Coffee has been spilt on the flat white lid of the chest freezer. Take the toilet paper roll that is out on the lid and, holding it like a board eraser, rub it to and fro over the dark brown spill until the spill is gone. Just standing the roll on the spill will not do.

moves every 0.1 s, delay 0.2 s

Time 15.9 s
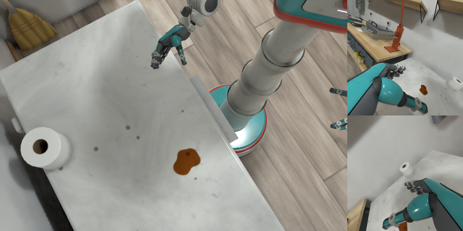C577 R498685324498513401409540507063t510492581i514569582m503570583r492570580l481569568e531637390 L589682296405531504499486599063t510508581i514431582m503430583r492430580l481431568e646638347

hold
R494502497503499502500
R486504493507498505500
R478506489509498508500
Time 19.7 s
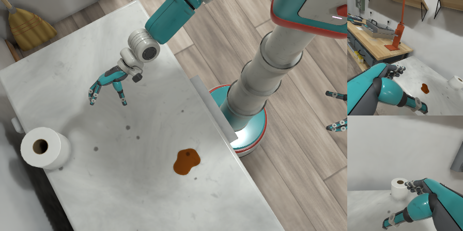C577 R461699305491565425401487501063t510492581i514569582m503570583r492570580l481569568e520657360 L589689296405531504499486599063t510508581i514431582m503430583r492430580l481431568e647643345

Re511519498 L501515500e501515498
Re510520498 L500516501e501516499
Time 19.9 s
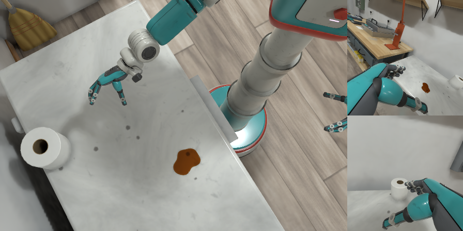C577 R461699305491565425401487501063t510492581i514569582m503570583r492570580l481569568e523661359 L589691296405531504499486599063t510508581i514431582m503430583r492430580l481431568e647646345

Re509520497 L500517501e501517499
Re508520497 L501518501e501517499
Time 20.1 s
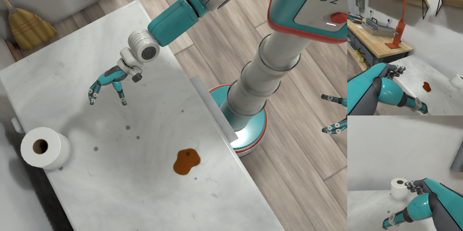C577 R461699305491565425401487501063t510492581i514569582m503570583r492570580l481569568e525665359 L589696296405531504499486599063t510508581i514431582m503430583r492430580l481431568e647650344

Re507521498 L501519501e501518498
Re505522498 L500520501e501519498
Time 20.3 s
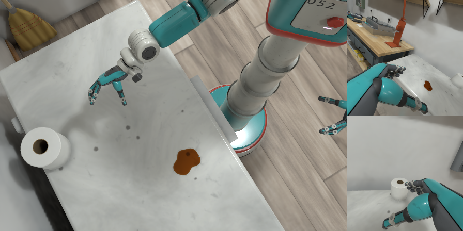C577 R461699305491565425401487501063t510492581i514569582m503570583r492570580l481569568e527669358 L589699296405531504499486599063t510508581i514431582m503430583r492430580l481431568e647653344

R500499501e504522498 L500520501e501520498
Re503522498 L500521501e501520499
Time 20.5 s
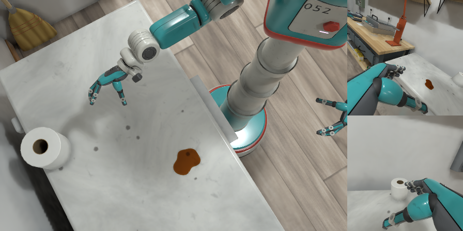C577 R461699304491565425401487501063t510492581i514569582m503570583r492570580l481569568e528674358 L589704296405531504499486599063t510508581i514431582m503430583r492430580l481431568e647658344

Re502522498 L500522501e500521499
Re501521498 L500522501e500521498
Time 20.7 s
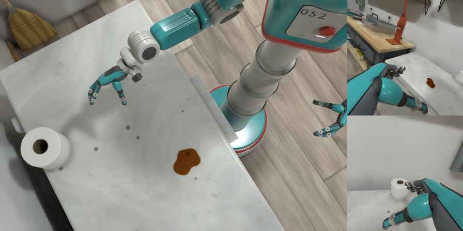C577 R461699305491565425401487501063t510492581i514569582m503570583r492570580l481569568e528678357 L589709296405531504499486599063t510508581i514431582m503430583r492430580l481431568e648662343

Re499521498 L500522501e500521498
Re498521498 L501523501e500522498
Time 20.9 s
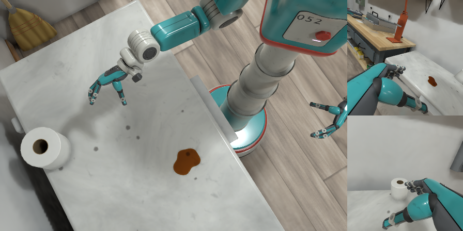C577 R461699305491565425401487501063t510492581i514569582m503570583r492570580l481569568e529683357 L589713296405531504499486599063t510508581i514431582m503430583r492430580l481431568e648667343

Re497521498 L501524501e500522498
Re496521498 L500523501e500521498
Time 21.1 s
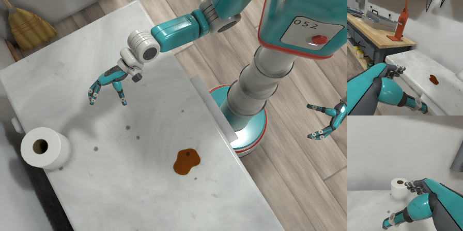C577 R461699304491565425401487501063t510492581i514569582m503570583r492570580l481569568e528688356 L589718296405531504499486599063t510508581i514431582m503430583r492430580l481431568e648671342

Re495521498 L500521501e500521499
Re494521498 L500520501e501521499
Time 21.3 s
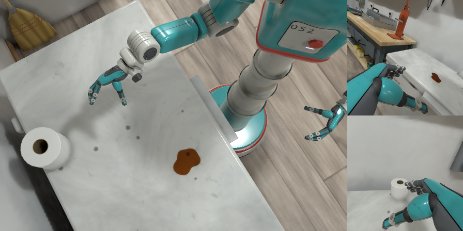C577 R461699304491565425401487501063t510492581i514569582m503570583r492570580l481569568e527692356 L589724296405531504499486599063t510508581i514431582m503430583r492430580l481431568e648676342

Re493521498 L500521501e500521499
Re492520497 L500522501e500521498
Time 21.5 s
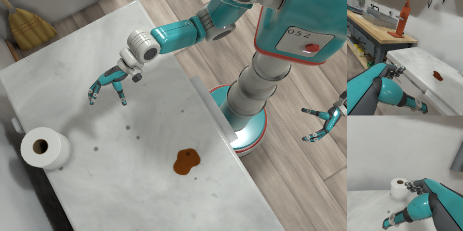C577 R461699304491565425401487501063t510492581i514569582m503570583r492570580l481569568e526697355 L589728296405531504499486599063t510508581i514431582m503430583r492430580l481431568e648680342

Re492519497 L500521501e501520498
Re491519497 L501520501e501519499
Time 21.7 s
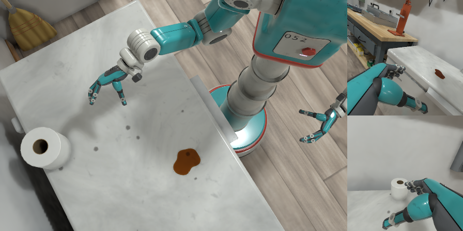C577 R461699305491565425401487501063t510492581i514569582m503570583r492570580l481569568e524701355 L589733296405531504499486599063t510508581i514431582m503430583r492430580l481431568e648685342

Re490518497 L501519501e501519499
Re489518497 L500520501e501519499
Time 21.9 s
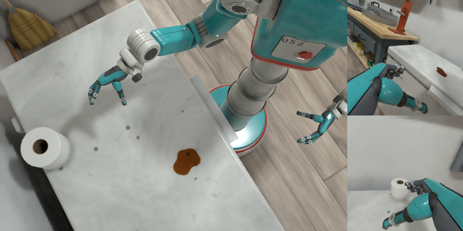C577 R461699304491565425401487501063t510492581i514569582m503570583r492570580l481569568e523705354 L589737296405531504499486599063t510508581i514431582m503430583r492430580l481431568e648689341

Re488517497 L500520501e501520499
Re487517497 L501520501e501520499
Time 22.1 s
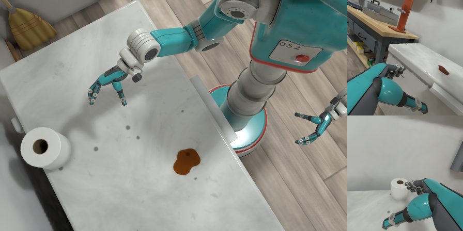C577 R461699305491565425401487501063t510492581i514569582m503570583r492570580l481569568e520709354 L589742296405531504499486599063t510508581i514431582m503430583r492430580l481431568e648694341

Re486516496 L501519501e501519499
Re486516496 L500518501e502519499
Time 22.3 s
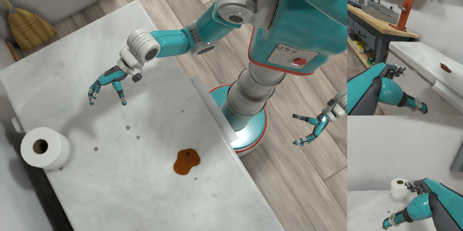C577 R461699305491565425401487501063t510492581i514569582m503570583r492570580l481569568e517712353 L589746296405531504499486599063t510508581i514431582m503430583r492430580l481431568e648698341

Re485515496 L500517501e502518499
Re485514496 L500515501e502517499
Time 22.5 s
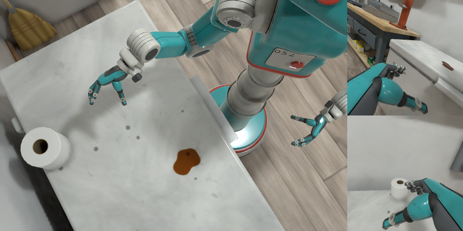C577 R461699305491565425401487501063t510492581i514569582m503570583r492570580l481569568e514716352 L589749296405531504499486599063t510508581i514431582m503430583r492430580l481431568e648702340

Re487511496 L500514501e502515499
Re489509497 L501513501e501513498
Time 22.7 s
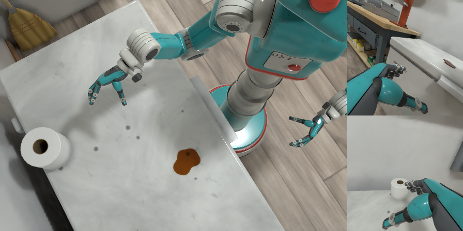C577 R461699305491565425401487501063t510492581i514569582m503570583r492570580l481569568e511719351 L589753296405531504499486599063t510508581i514431582m503430583r492430580l481431568e649706340

R501500501e491508497 L501512500e500512498
Re492507497 L500511500e500511498
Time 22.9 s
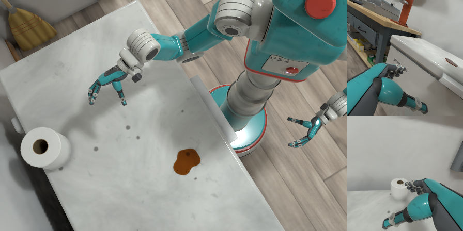C577 R461699305491565425401487501063t510492581i514569582m503570583r492570580l481569568e508721350 L589756296405531504499486599063t510508581i514431582m503430583r492430580l481431568e649708340

Re493506498 L500510501e500510498
Re494505498 L501508501e500508499
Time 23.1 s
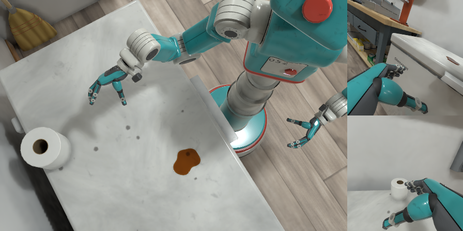C577 R461699305491565425401487501063t510492581i514569582m503570583r492570580l481569568e507722350 L589758296405531504499486599063t510508581i514431582m503430583r492430580l481431568e649711340

L501507501e500506499
L500505501e500505498
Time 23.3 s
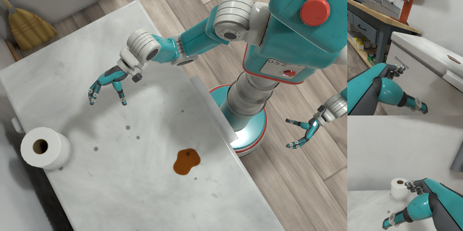C577 R461699305491565425401487501063t510492581i514569582m503570583r492570580l481569568e505723349 L589760296405531504499486599063t510508581i514431582m503430583r492430580l481431568e649712340

R500501501 L500504501e501504498
hold
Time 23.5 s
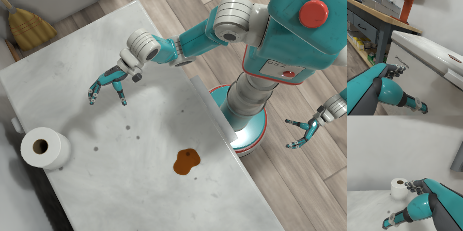C577 R461699305491565425401487501063t510492581i514569582m503570583r492570580l481569568e504724349 L589761296405531504499486599063t510508581i514431582m503430583r492430580l481431568e649713339

R501500501
hold
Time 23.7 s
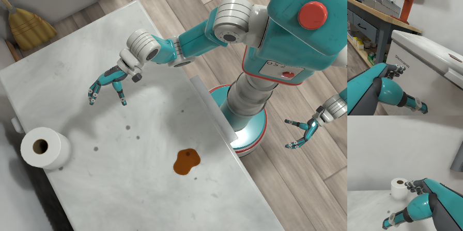C577 R461699305491565425401487501063t510492581i514569582m503570583r492570580l481569568e504724349 L589762296405531504499486599063t510508581i514431582m503430583r492430580l481431568e650714339

hold
R490502496505498504500
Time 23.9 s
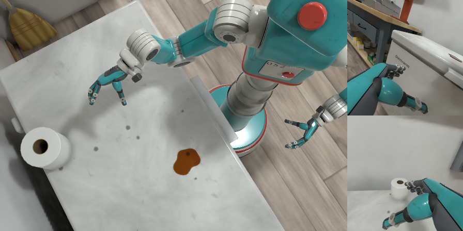C577 R461699305491565425401487501063t510492581i514569582m503570583r492570580l481569568e504724349 L589761296405531504499486599063t510508581i514431582m503430583r492430580l481431568e650714339

R479505490510497509500
R472507486513497511500
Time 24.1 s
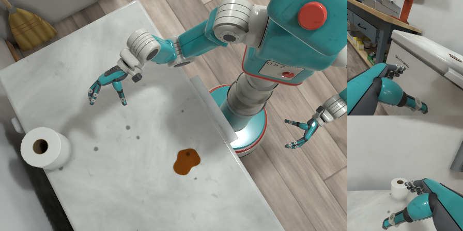C577 R459699304490567427401485499063t510492581i514569582m503570583r492570580l481569568e503723349 L589762296405531504499486599063t510508581i514431582m503430583r492430580l481431568e650714339

R470509485514497512500
R470510485514497513500
